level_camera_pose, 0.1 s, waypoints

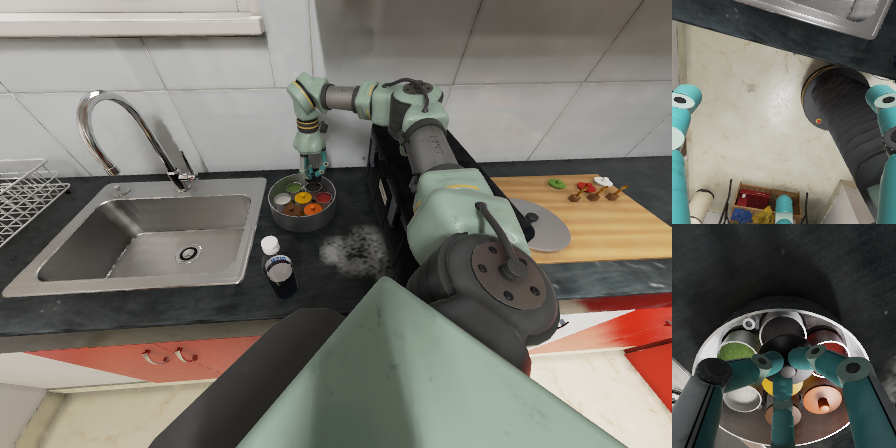R -77 439 614, 0 100 0, 55 0 -83, 9, tips 0 -9 144, 12 6 145, -13 6 145. L -497 110 110, 0 100 0, 67 0 74, 142, tips 0 82 147, 71 -41 147, -71 -41 147. Base. Head -48 48. Camera 545, 0 75 67, 100 0 0
R481610404500600500555500417009t500500500i500500500m500500500 L376528277500600500567500574142t500500500i500500500m500500500 B500500500 E500500

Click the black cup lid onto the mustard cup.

R481611404500600500556500417000t500507496i481495489m520495489 B501500500 E502500
